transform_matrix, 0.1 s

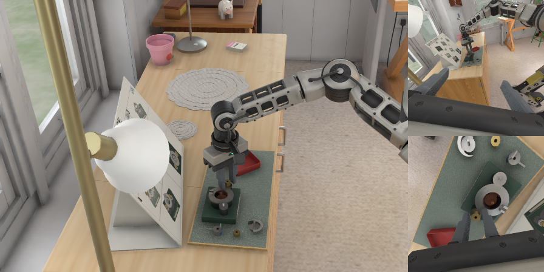R 523 -395 72, 0 0 -100, 79 61 0, 25. L 425 202 253, 5 -96 -27, -90 7 -44, 110. Base. Camera 487 714 1015, 7 -81 -58, -100 -4 -5
right matrix: -0.612 0.791 -0.005 0.523 0.791 0.612 -0.001 -0.395 0.002 -0.005 -1.000 0.072; gripper: 0.025
left matrix: -0.440 -0.897 0.053 0.425 -0.264 0.073 -0.962 0.202 0.858 -0.437 -0.269 0.253; gripper: 0.110
base: 0.000 0.000 0.000

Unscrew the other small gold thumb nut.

right matrix: -0.152 0.988 -0.005 0.523 0.988 0.152 0.001 -0.395 0.002 -0.005 -1.000 0.072
